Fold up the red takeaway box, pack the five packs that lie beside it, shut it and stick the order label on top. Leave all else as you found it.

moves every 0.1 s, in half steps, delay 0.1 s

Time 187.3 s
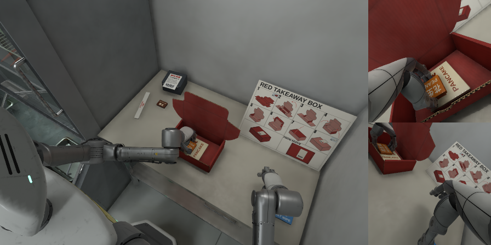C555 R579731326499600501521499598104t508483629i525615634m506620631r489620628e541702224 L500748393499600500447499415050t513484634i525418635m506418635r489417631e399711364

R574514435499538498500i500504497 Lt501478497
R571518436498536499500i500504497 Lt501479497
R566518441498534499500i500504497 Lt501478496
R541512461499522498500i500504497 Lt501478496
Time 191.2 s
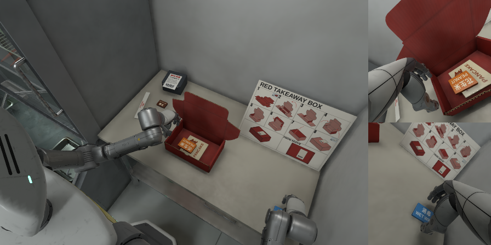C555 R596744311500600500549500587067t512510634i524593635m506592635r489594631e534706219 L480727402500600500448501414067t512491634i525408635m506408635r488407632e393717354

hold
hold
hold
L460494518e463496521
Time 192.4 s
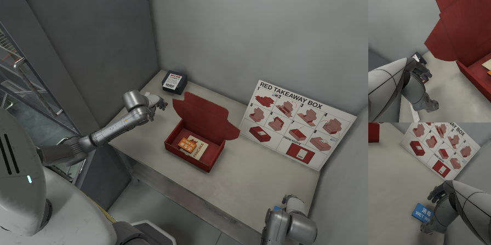C555 R596744311500600500549500587067t512510634i524593635m506592635r489594631e534706219 L461730433501600502449502414067t512491634i525408635m506408635r488407632e378711368

L498520601
L498518601505498497500
L498516593
L499510558
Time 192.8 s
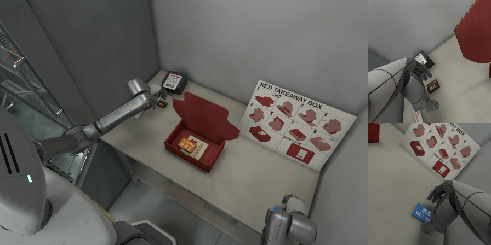C555 R596744311500600500549500587067t512510634i524593635m506592635r489594631e534706219 L461734455501600503450503414067t512491634i525408635m506408635r488407632e383704377

hold
L498498499
hold
R498502499t500501500i500499500m500498500r500498500 L498506499t500498500i500502500m500502500r500502500
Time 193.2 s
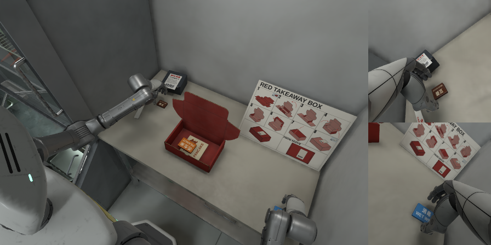C555 R596744311500600500549500587067t512510634i524593635m506592635r489594631e534706219 L461735460502600504450504413067t512491634i525408635m506408635r488407632e383703378

R502522499t501505500i500495500m500495500r500494500 L499534502t500497500i500501500m500501500
R506540500t501508500i500492500m500492500r500491500 L501558502t500493500i500504500m500502500
R504538499t502510500i500490500m500490500r500490500 L502544501t500499500i500501500m500501500
R502524499t502510500i500489500m500489500r500490500 L498514499
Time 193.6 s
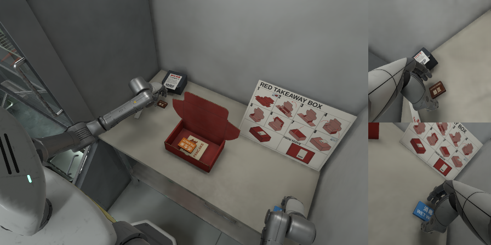C555 R597750311500600500549500587054t513516634i524586635m506586635r489586631e532707220 L462744460502600503450504413060t513486634i525411635m506409635r488409632e385705376

R499510498t502510500i500489500m500489500r500490500
Rt501505500i500495500m500499500r500495500
Rt500501499i500499499m500500499r500496500 L498498499
R496502499t500507499i500497499m500499499r500499500
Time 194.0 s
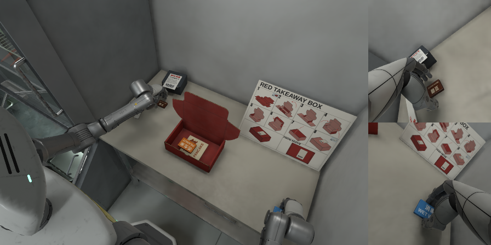C555 R598752311500600500549500587042t514521634i525578636m506579636r489577631e532707220 L461744460502600504450504413062t512488634i525410635m506410635r488409632e384705376

Rt501512498i500494499m500496499
Rt501513498
R498502499t501514498i499493499m500495499
R498500499t501513498i499492499
R496486499t501513498r500498500
R498468499t501513497
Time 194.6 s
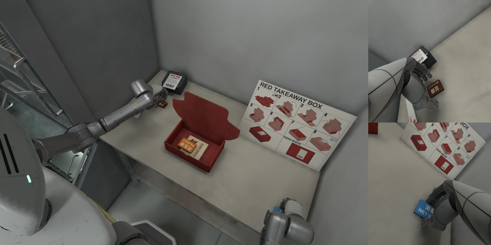C555 R597752311500600500549500587040t514522634i525578636m507578635r489577631e532707220 L462744460502600504450504413062t512488634i525410635m506410635r488409632e384705376

R499444498t501514497
R499430498t501514497
R498450499t501513498r500498499
R498480499t501513498
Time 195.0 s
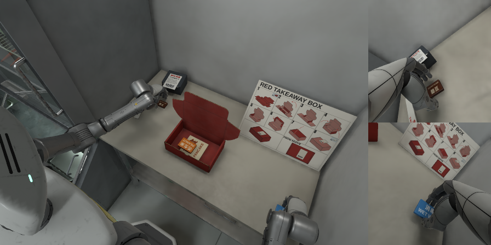C555 R598741311500600500549500587040t514522634i525578636m507578635r489576632e536704218 L462744460502600504450504413062t512488634i525410635m506410635r488409632e384705376

R498496499t501513498
Rt501514498r500499500
R493494504t501514497 L500502500t500499500i500502500m500502500r500502500
R468474525t501513497 L503520505500498500500t501495500i500505500m500505500r500505500
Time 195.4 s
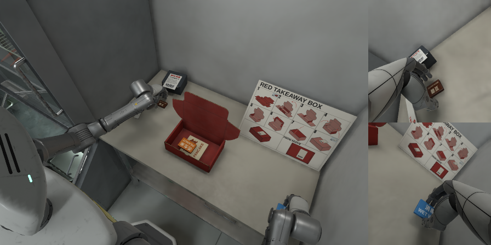C555 R598740311500600500549500587040t514522634i525578636m507578635r489576631e536704218 L462744460502600504450504413062t512488634i525410635m506410635r488409632e385705376

R442452546500502500500t501513497 L504540509t501492500i500508500m500508500r500508500
R429442557t501513498 L502540509t502490500i500510500m500510500r500510500
R428442559t501513498 L500528506t502490500i500511500m500511500r500511500
R426452561t501513498 L499512502t502490500i500504500m501500500r500511500
